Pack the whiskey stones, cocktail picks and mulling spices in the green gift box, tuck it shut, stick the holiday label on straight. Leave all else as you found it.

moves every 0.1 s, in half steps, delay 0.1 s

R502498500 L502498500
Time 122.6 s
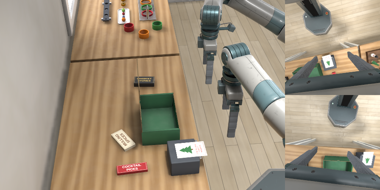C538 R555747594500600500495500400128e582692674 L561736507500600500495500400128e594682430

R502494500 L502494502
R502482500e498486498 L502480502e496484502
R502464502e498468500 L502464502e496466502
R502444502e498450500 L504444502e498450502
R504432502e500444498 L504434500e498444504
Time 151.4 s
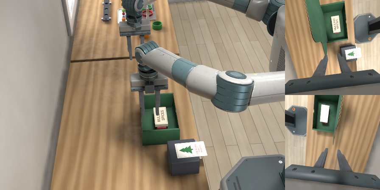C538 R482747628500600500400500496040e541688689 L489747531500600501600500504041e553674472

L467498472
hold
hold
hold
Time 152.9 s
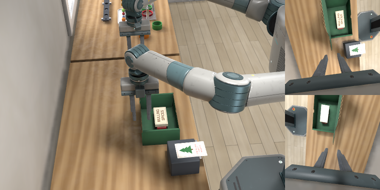C538 R482748627500600500400500496040e541688689 L486749530500600500600500504041e552675474

R506546452 L498546546
R505552444 L499552556
R505546444 L501546556e472518543
R506536456500500500460 L502534544500500502460
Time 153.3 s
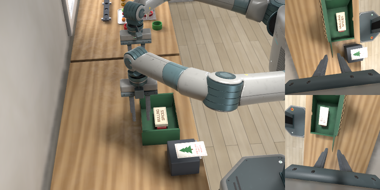C538 R482756619500600500400500495040e538692684 L486756538501600500600499504041e547679480

R505518472 L503518526
hold
hold
R504500496500502500500 L504500504500498500500
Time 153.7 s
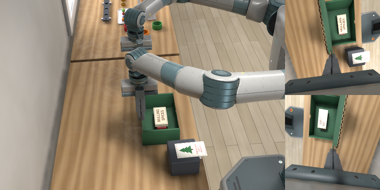C538 R483759616500600500400500496002e537693682 L486759541500600499600500504002e546679482

R508500496500516500500 L508500504500484500500
R514500495498532500500 L514500505500468500500
R520500495498550500500 L520500507500450500500
R524500493498562500500e502494504 L524500509500440500500
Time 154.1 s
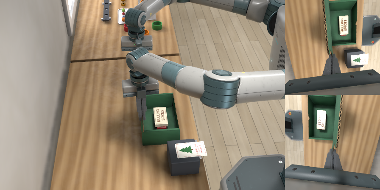C538 R485759616499600500401499515002e537693683 L488759541499600499597501524002e547678481

R525500489498570500500e502490502 L527500511500432500500
R525500487498572500500 L527500515500430498500
R525500485498572500500 L525500517500428498500
R523500483498572500500 L523500519500428498500
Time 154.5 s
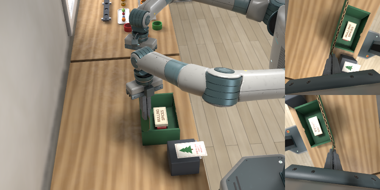C538 R488759614499600500413499549002e538691684 L491759543500600500582501557002e548676481

R521500481498572500500 L521500521500428500500
R521500479498572500500 L519500523500428500500e497484520
R519500477500572500500 L517500525500428500500e497482522
R517500475500572500500 L517500525500430500500e497482524
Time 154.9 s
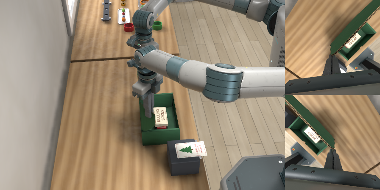C538 R492759611499600500441499581002e538689683 L494759546500600500551501586002e548672483

R517502475498572504500 L517502527500430502500e497482522
R517504475496570508500 L517504527500432508500e501478518
R525508477495566518500 L523508527503434518500e508468510
R531512480493560528500 L529514525503440528500e516460505
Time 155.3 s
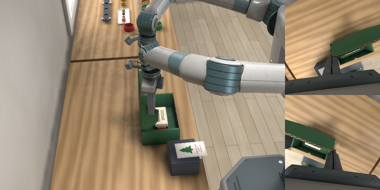C538 R495759607495600500478499598002e538688683 L496759550495600500513501599002e549668485

R535518486492544536500 L535518518504456536500e522458497
R536522492494526540500 L537522510502474540500
R536524498496512542500 L538524504500490542500
R534526500498504542500e507504518 L538528500498496542500e504496498
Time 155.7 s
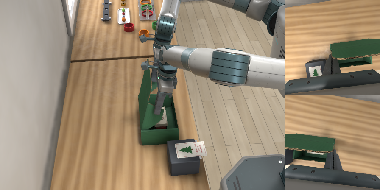C538 R501763605468595499498501600002e540687688 L503763553468595499493499600002e553660484

R532528502498502542500e503512512 L536530500498498542500e492522494
R530528502498502542500e496520502 L532530500498498542500e480540497
R526528503498502540500 L528530501498498538500e474544507
R522524501498502534500 L522526501500500534500e475542513
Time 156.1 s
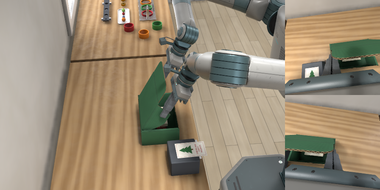C538 R505768606448585498498502600002e540689689 L507768553448585498493499600002e551664484

R516516499499500522500 L516518501499500522500
L508508500
hold
hold
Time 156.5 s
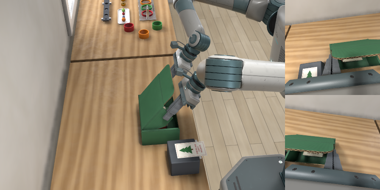C538 R507770606440580497498502600002e539693688 L509770553440580497494499600002e549667485

hold
L502500500500498500520
hold
L502498500
R502498500
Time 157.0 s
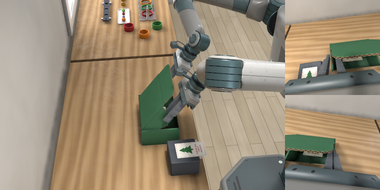C538 R507770606440580497498502600002e539692688 L509770553440580497493499600022e549668486

L512486499
L526466501
L540448498508500502500
L542440496520498501500e541476440
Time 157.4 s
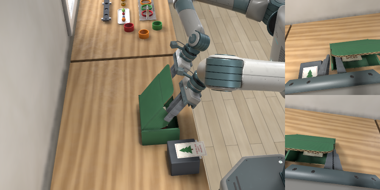C538 R507770606440580497498502600002e539692688 L511767553440580497493498600022e551665484

L536452490538496500500e553504399
L519468489554494497500e563540365
L509484490564494495503e570576346
L502490492568494493500e578594348
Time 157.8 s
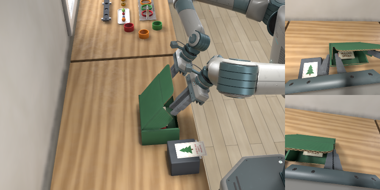C538 R507770606440580497498502600002e539692688 L516760552441579517490471595024e561669464

L502492494570496489500e587598361
L502490494569496487500e592592377
L504490494567498483504
L506488494567500479500
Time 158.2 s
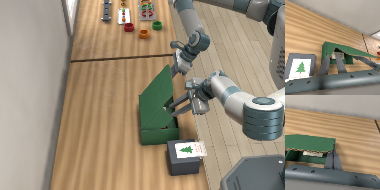C538 R507770606440580497498502600002e539693688 L516758551445571543484440579029e576684442

L506486496565502475500e575550436
L506484498565502473500e556520461
L506484504559504473504e527470489
L500484500547502480500e499422518
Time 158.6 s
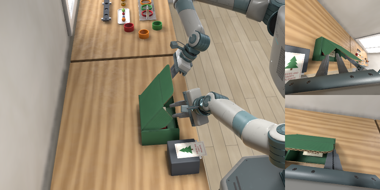C538 R507770605440580497498502600002e539693688 L517757549455558568474418552033e587689433

L496484498537502484500e482408535
L500486498529502485500e483436529
L504486500531504480500e489482513
L508486500539508474500e488512505
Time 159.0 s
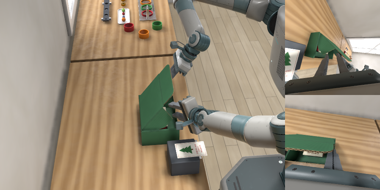C538 R507770605440580497498502600002e539692688 L516754549461545581465412532033e586679437

L508484500546512466503e480530503
L508480498552516461500e470532509
L506478498552520457500e459538516
L506476498552522457500e451534524
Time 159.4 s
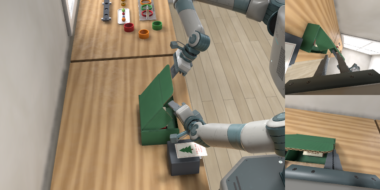C538 R507770605440580498498502600002e539692688 L517752548475527593449415511036e582683438

L504474498550524455500e442538533
L504476500542522462500e442534537
L504484502529516475500
L504490502
